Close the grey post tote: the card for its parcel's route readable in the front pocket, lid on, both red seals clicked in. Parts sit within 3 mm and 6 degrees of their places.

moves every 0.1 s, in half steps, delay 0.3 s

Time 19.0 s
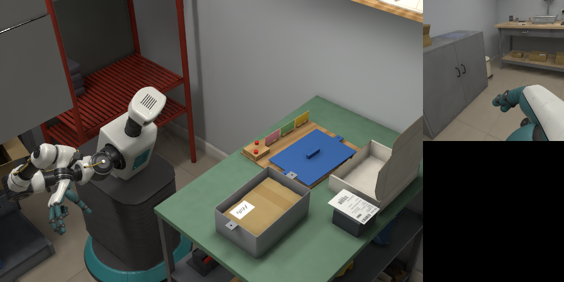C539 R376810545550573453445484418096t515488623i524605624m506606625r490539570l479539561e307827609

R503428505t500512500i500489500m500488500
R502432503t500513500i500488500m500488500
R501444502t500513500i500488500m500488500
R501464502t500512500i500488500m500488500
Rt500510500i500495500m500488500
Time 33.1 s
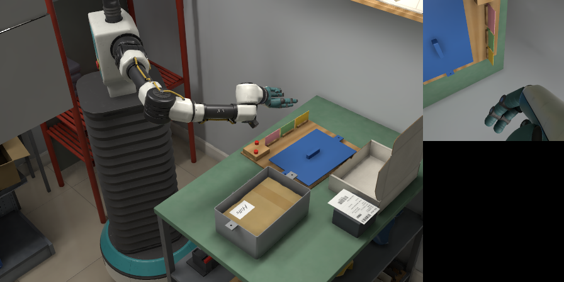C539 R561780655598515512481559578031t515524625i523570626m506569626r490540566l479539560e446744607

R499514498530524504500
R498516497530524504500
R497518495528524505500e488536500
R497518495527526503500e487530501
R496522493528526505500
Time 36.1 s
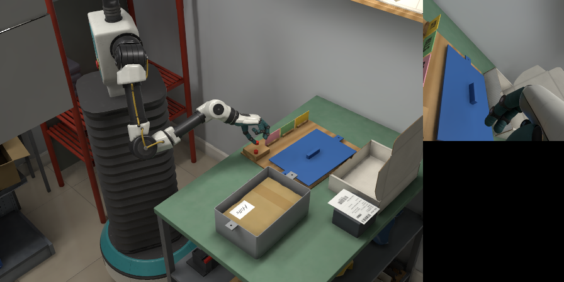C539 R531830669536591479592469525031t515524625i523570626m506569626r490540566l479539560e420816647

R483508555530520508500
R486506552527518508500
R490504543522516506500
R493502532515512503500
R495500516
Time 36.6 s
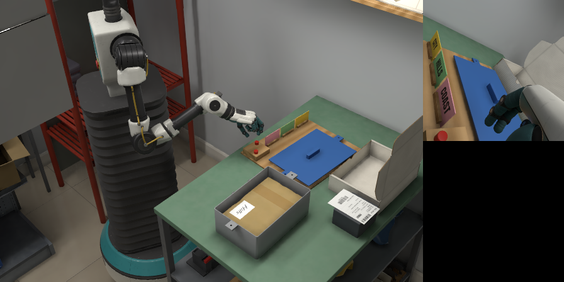C539 R526834684527596500596473499031t515524625i523570626m506569626r490540566l479539560e417823667

R498498505503500501500
hold
R501498502500500500500
hold
hold
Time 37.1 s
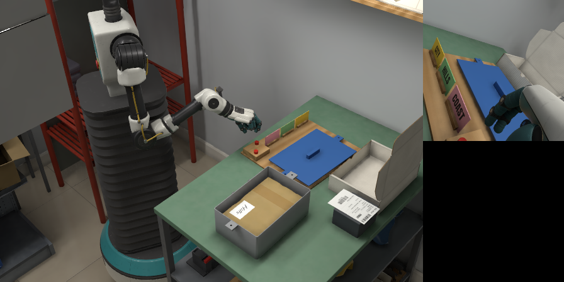C539 R525834688526596506596475493031t515524625i523570626m506569626r490540566l479539560e416824673

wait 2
R501498502
hold
R502498503
hold
R499498503
hold
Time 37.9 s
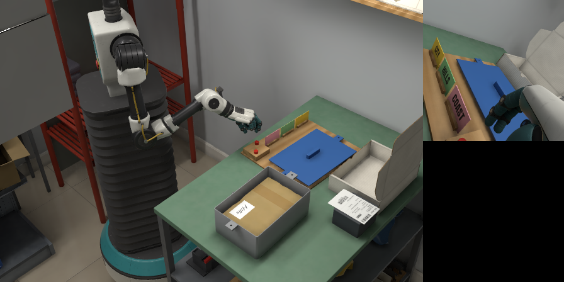C539 R525834688526596505596474493031t515524625i523570626m506569626r490540566l479539560e417824673

R508492498500504496500
R526482492500508488500
R541478488501514481500
R553482488500518475500
R566488495503524477500
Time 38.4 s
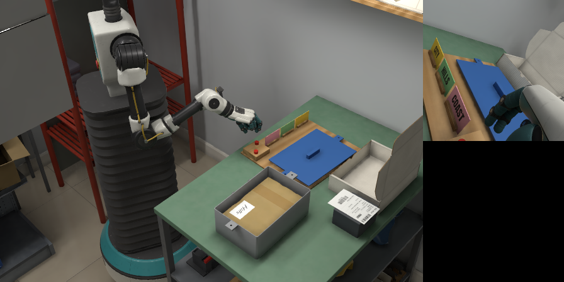C539 R526834688527596505596473491031t515524625i523570626m506569626r490540566l479539560e417824673

R577492502509528483500
R580492512513530495500
R575496519514530508500
R567498529513530518500
R558500538512528521500
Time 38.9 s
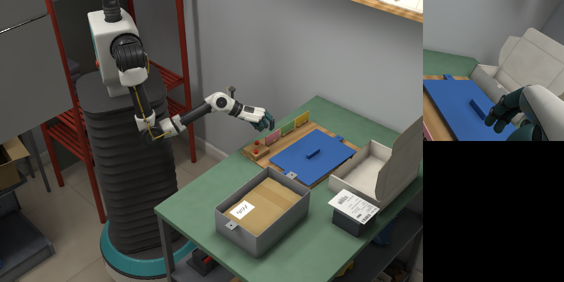C539 R545830686545590502586458470031t515524625i523570626m506569626r490540566l479539560e430823681

R551500545509528525500
R542502550508526526500
R536504555506526527500
R529510559504526528500
R523512565501524527500
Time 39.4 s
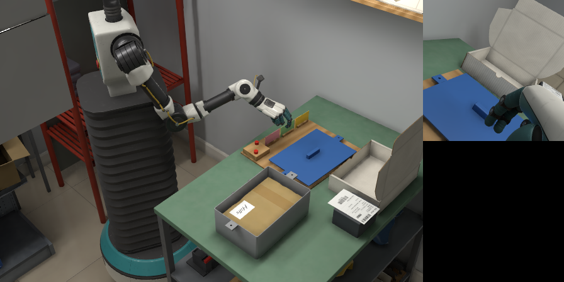C539 R561831695528596502580478444031t515524625i523570626m506569626r490540566l479539560e454814698

R518518568499522526500
R511524560498518522500
R504532539500512512500
R497530515498506505500
R496516505
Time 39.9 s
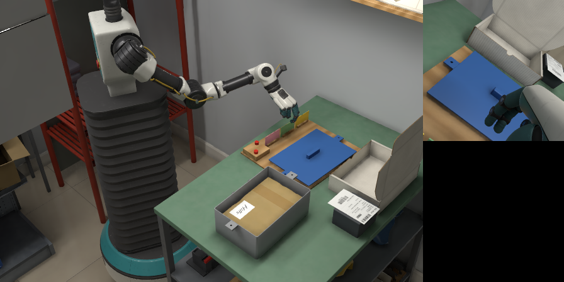C539 R567836711504600501568498427031t515524625i523570626m506569626r490540566l479539560e471795712

hold
hold
hold
hold
R497496502
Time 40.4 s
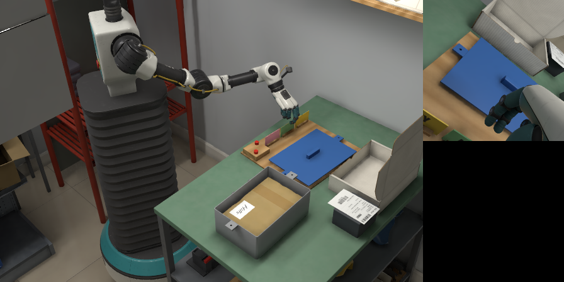C539 R568841715500600500565500424031t515524625i523570626m506569626r490540566l479539560e473793713

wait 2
R496512500t500506500i500494500m500495500
R494528501
R494534501t500506500i500494500m500494500
R496530500502502499500t500505499i500497499m500498499
R497516499t501514496i499492498m500493497r500501498l500500498
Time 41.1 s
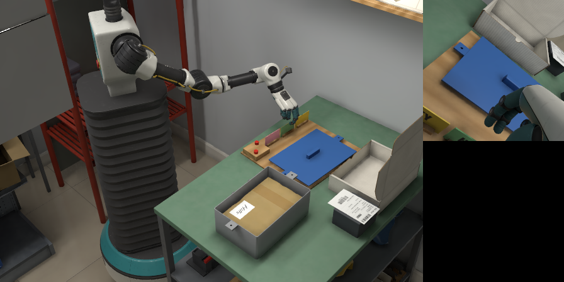C539 R567845715500600500566500424023t515528625i523566626m506566626r490540566l479539560e472793713

Rt500504499i500497499m500497499r500501500l500500499
Rt501509497i500494498m500494498r500501498l500500498
Rt499494502i501503501m500503502r500500501l500500501
Rt499494502
hold
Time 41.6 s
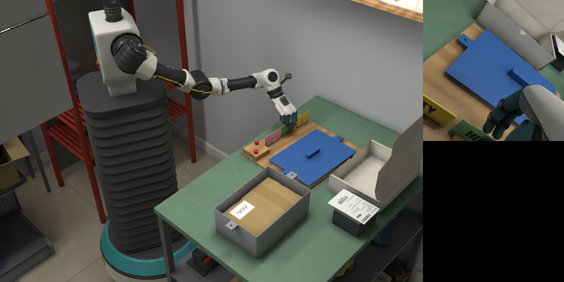C539 R567849715500600501565500424007t516538622i523559624m506559624r490541565l478539558e472793713

Rt500502501i500497501m500496501r500500501
Rt500505500m500495500
Rt500506500i500494500m500494500
Rt500505500i500493499m500494499
Rt500504500i500493500m500494500
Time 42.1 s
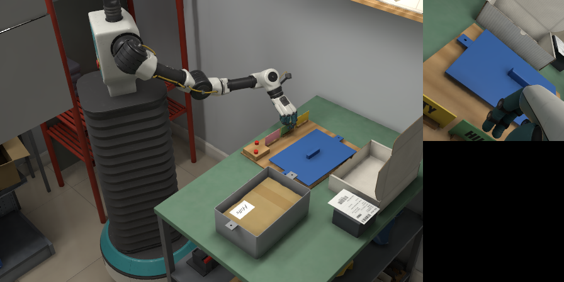C539 R567849715500600501565500424009t515535624i524559626m506559626r490540566l478539559e472793713

Rt500504500i500495500m500495500
R497484502t500504499i499498499m500499499
R497460502t501512495i498496497m500497497r500500498l501500498
R496436500501496493500t502519492i498493496m500493495r500500497
R491420496502494483500t502519492i498491496m499491495l501500497
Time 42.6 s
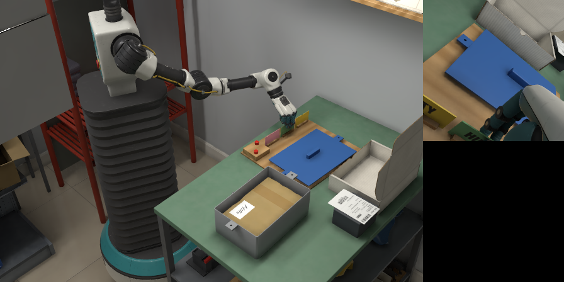C539 R567848715500600501565500424000t515539625i524552626m506553626r490540566l478539559e472793713

R482418489503492477500i498490496r500500497
R479418482504490470500t502517493r500500497l501500498
R474422474503488469500l501501498
R468430468500488468500r500500497l500500498
R464436461497488467500
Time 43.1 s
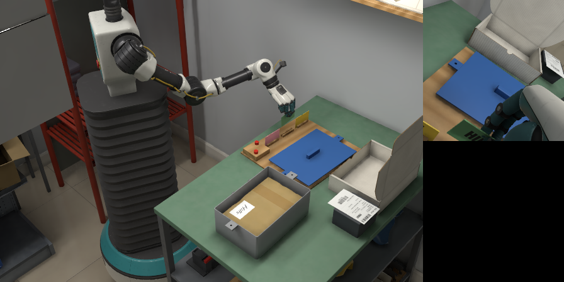C539 R565829713516599503569491428000t515542624i524553625m505553625r490540562l479539556e463803712

R457442453496488468500r500501497l500500498
R451444445493486472500
R447448438490486478500
R443454431488486486500r500501498l500501498
R441462428484488495500
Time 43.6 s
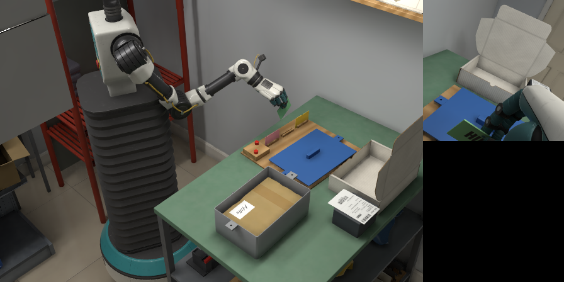C539 R556812701543590505571469437000t515542624i524553625m505553625r490541558l479540553e447815705

R438472427483490503500
R443480431484492504500r499501499l500501499
R449490439488492502500
R461500455492494502500
R475504473
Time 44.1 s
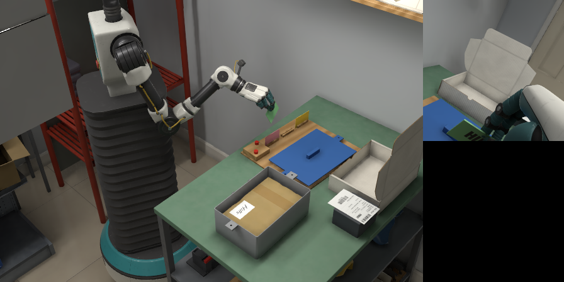C539 R541804681547588498576459450000t515542624i524553625m505553625r490542556l478541551e437822685

R490502490
hold
hold
hold
hold
